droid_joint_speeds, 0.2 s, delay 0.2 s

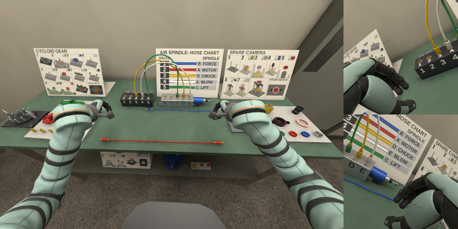R joints 40 38 -22 131 64 -127 110, 491 -170 142, 24 17 -95, 95 -26 19, 24, tips 13 21 104, 18 58 105, 4 58 105. L joints 22 35 2 134 52 -119 89, 484 304 142, 36 -6 -93, -85 -43 -30, 19, tips 13 -24 104, 18 -55 106, 4 -55 105. Torso joints 241. Base. Camera 144 4 515, 67 4 -74, 5 -100 -1

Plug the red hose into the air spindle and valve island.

[-0.06, 0.14, -0.32, 0.13, 0.29, -0.50, -0.05, 0.70, 0.000, 0.000, 0.000, 0.000, 0.000, 0.000, 0.000, 0.000, 0.000, -0.27, 0.33, 0.01, -0.01, 0.35, 0.09, -0.67, 0.76, 0.000, 0.000, 0.000, 0.000, 0.000, 0.000, 0.000, 0.000, 0.000, 0.000, 0.000, 0.000, 0.00]
